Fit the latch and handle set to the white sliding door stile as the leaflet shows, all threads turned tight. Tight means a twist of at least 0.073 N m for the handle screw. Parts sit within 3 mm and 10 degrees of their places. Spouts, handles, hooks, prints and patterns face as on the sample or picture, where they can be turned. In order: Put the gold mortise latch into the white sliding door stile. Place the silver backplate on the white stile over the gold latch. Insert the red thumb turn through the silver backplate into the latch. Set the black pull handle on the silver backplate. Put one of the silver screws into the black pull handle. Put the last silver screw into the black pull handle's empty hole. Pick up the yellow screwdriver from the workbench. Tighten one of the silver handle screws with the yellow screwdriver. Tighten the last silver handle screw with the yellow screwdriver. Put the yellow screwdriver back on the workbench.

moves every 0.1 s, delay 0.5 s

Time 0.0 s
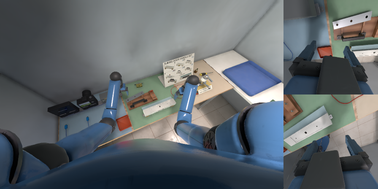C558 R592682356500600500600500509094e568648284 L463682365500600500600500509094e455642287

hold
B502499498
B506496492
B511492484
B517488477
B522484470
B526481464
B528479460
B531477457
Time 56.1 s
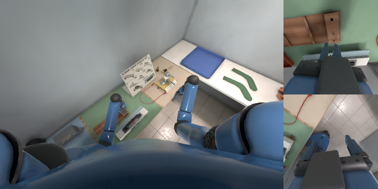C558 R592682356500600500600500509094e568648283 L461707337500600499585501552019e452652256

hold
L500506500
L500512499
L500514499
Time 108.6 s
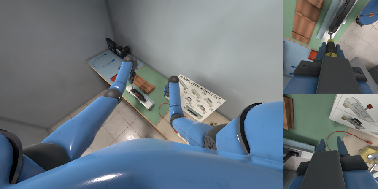C558 R569701372500600500597500476040e562645293 L483675397500600500458499409033e467613320

L500499498500446500500
L500500498500446500500
L501500499500446500500
L501500499500446500500
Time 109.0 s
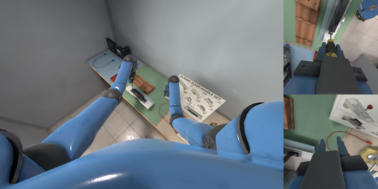C558 R569701372500600500597500476040e562645292 L483674397500600500451500413033e467614318

L501499499500446500500
L501500498500445500500
L501499499500445500500
L501499499500446500500
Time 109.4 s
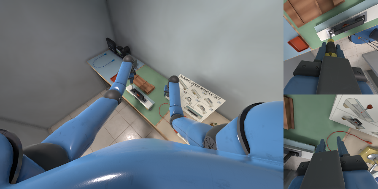C558 R569701372500600500597500476040e562645293 L483674396500600500528500404033e466614318

L502499500500446500500
L502500500500446500500
L501500500500446500500
L501500500500446500500
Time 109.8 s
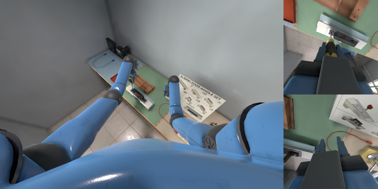C558 R569701372500600500597500476040e562645292 L483674396500600500590500456033e467615318

L501499501500446500500
L501499501500446500500
L501500501500445500500
L500500501501445500500
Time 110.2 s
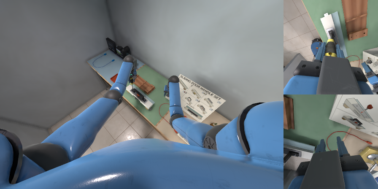C558 R569701372500600500597500476040e562645292 L484674396500600500590500544033e467614318

L500499502501446500500
L499499501500446500500
L499499501500446500500
L499499501500446500500
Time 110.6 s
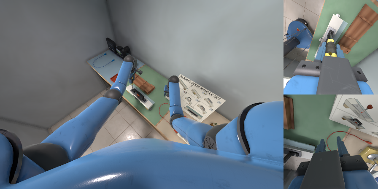C558 R569701372500600500597500476040e562645292 L484674396500600499538501592033e467614319

L499500501500452500500
L500503500500481500500
L500505499500514501500
L501504499500539500500
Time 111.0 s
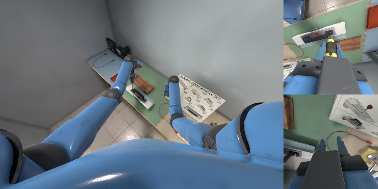C558 R569701372500600500597500476040e562645292 L484674397500600500458500591033e467613319

L501503499500553500500
L501504498500559500500
L500504498500560500500
L499504498500560500500
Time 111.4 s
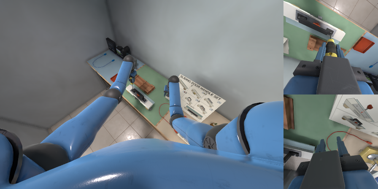C558 R569701372500600500597500476040e562645292 L484675397500600500414500551033e467613319

L499504499500560500500
L499504499500560500500
L499504499500561500500
L498504499500561500500
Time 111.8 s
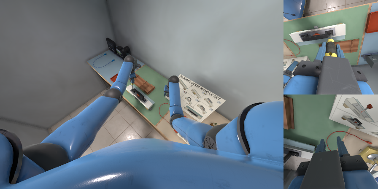C558 R569701372500600500597500476040e562645293 L485675397500600500469500595033e467613320

L498504499500558500500
L498504499500544500500
L499504500500529500500
L499504500500523500500
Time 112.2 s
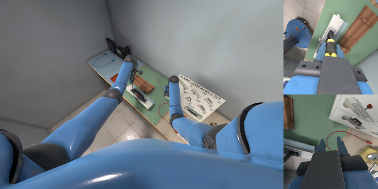C558 R569701372500600500597500476040e562645293 L484675397500600500563500578033e467614319

L499504500500522500500
L499504500500521500500
L499504500500521500500
L499504500500521500500
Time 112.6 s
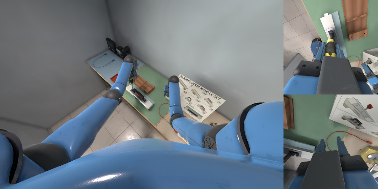C558 R569701372500600500597500476040e562645293 L484675396500600500599500516033e467614319

L499504500501521500500
L499504500501522500500
L500500501500493500500
hold
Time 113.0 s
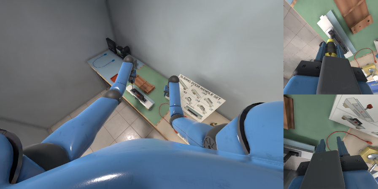C558 R569701372500600500597500476040e562645293 L484675396500600499599500486033e467614319

hold
hold
hold
L499502500501517500500
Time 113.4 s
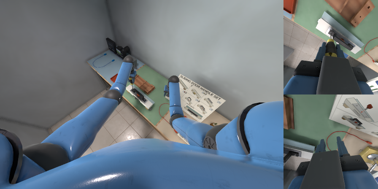C558 R569701372500600500597500476040e562645293 L483675396500600500592500461033e467614319

L499504500501535500500
L499504500501541500500
L499504500501540500500
L499504500501526500500
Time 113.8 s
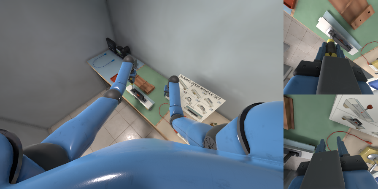C558 R569701372500600500597500476040e562645292 L484675396500600499597500474033e467614319

hold
hold
hold
L500498500
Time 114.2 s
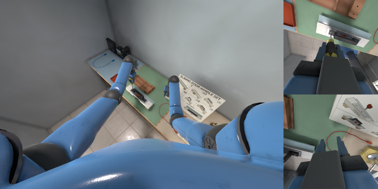C558 R569701372500600500597500476040e562645293 L483675397500600500575500434033e467614319

L499493500500501500500
L494490498500493500500
L488488494500484500500
L486494488500476501500
